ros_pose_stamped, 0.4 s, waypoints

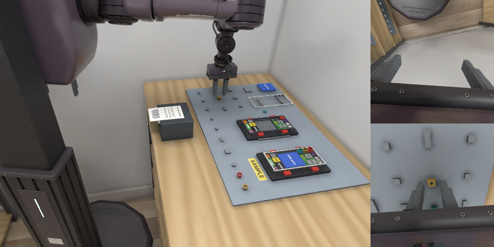R 369 -507 43, 0 0 -100, -29 96 0, 28. L 281 122 51, 0 0 -100, 0 100 0, 110. Base. Camera -590 -437 588, 80 6 -60, 9 -100 2
right_pose: {position: {x: 0.3686, y: -0.5068, z: 0.0429}, orientation: {x: 0.146, y: -0.989, z: 0.001, w: 0.002}}
right_gripper: {position: 0.0284}
left_pose: {position: {x: 0.2813, y: 0.1216, z: 0.0508}, orientation: {x: 0.000, y: -1.000, z: -0.001, w: 0.001}}
left_gripper: {position: 0.1100}
base: {forward: 0.0000, left: 0.0000, turn_left: 0.000}

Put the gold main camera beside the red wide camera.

right_pose: {position: {x: 0.3689, y: -0.5080, z: 0.0332}, orientation: {x: 0.143, y: -0.990, z: 0.000, w: 0.001}}
left_pose: {position: {x: 0.2815, y: 0.1216, z: 0.0507}, orientation: {x: 0.000, y: -1.000, z: 0.000, w: 0.001}}
base: {forward: 0.0001, left: 0.0000, turn_left: 0.000}
